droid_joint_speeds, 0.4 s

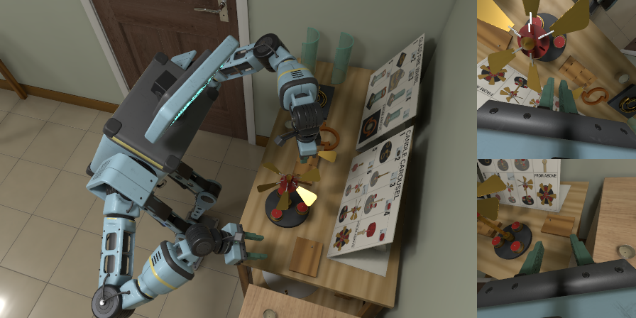R joints 77 68 -32 133 -116 63 28, 524 -249 154, 70 40 -60, 50 -87 0, 49. L joints 153 13 -105 72 -59 92 84, 559 55 233, 0 0 -100, -46 89 0, 11. Torso joints 320. Base. Camera 706 -661 1311, -26 49 -83, 92 37 -7

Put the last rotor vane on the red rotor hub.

[0.01, 0.00, 0.00, 0.00, 0.01, 0.00, 0.00, 0.55, -0.19, 0.59, -0.17, 0.49, -0.25, -0.21, -0.67, 0.87, -0.002, 0.000, 0.000, 0.000]
